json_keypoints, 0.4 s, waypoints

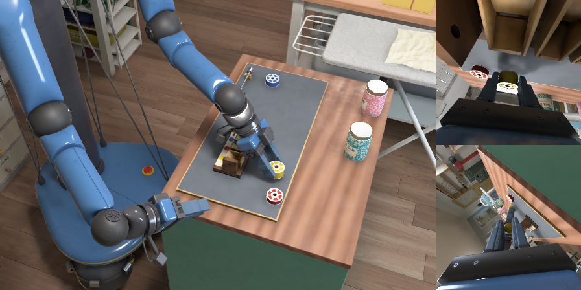R 579 -229 117, 43 83 -36, -53 -9 -84, 20. L 641 26 43, 60 1 -80, -8 100 -5, 42. Base. Camera 974 -796 1069, -36 58 -73, 85 52 0
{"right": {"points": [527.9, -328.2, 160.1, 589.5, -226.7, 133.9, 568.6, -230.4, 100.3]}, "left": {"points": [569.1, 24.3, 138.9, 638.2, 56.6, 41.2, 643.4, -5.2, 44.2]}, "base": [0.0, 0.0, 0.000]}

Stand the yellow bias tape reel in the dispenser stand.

{"right": {"points": [527.6, -328.2, 160.4, 584.2, -227.6, 126.0, 573.5, -229.5, 108.8]}, "left": {"points": [560.3, 39.4, 178.1, 600.7, 47.0, 61.4, 627.9, -1.8, 83.1]}, "base": [0.0, -0.1, 0.000]}
